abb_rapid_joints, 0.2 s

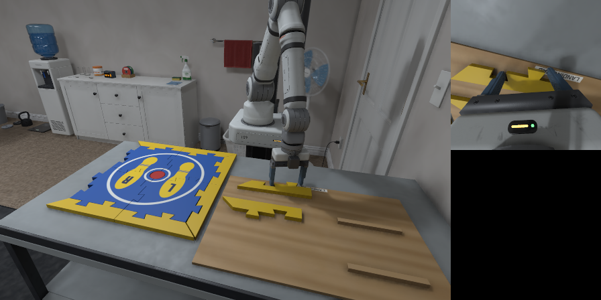R joints -22 32 122 -1 26 2, 468 165 31, 0 -1 -100, -35 94 -1, 91. Torso joints 531. Base. Camera 1198 147 502, -86 -24 -45, -27 96 0
MoveAbsJ [-22.1,32.2,121.8,-0.7,26.3,2.1], vmax, fine, tool0;
g_MoveTo 91.1;
Set_torso [531.5];
Set_base [0.0,0.0,0.0];

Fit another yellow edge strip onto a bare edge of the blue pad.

MoveAbsJ [-22.1,32.4,121.8,-0.7,26.0,1.9], vmax, fine, tool0;
g_MoveTo 53.6;
Set_base [-0.1,0.0,0.0];
